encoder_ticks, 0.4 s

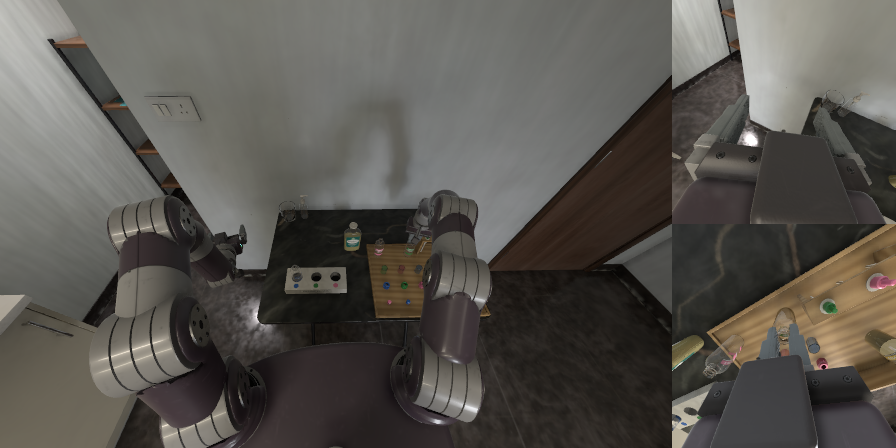R joints 22 61 16 60 0 34 1, 568 -397 125, 15 -6 -99, -39 -92 0, 17. L joints 15 21 44 107 0 -61 0, 543 319 283, 90 24 -35, 26 -97 0, 94. Torso joints 762. Base. Head -6 49. Camera 21 -8 890, 65 -7 -75, -10 -100 0
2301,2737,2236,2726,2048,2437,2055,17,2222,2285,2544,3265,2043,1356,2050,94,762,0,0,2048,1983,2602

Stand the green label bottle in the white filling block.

2262,2582,2255,2840,2047,2457,2053,0,2222,2285,2544,3265,2043,1356,2050,94,762,0,0,2048,1984,2602
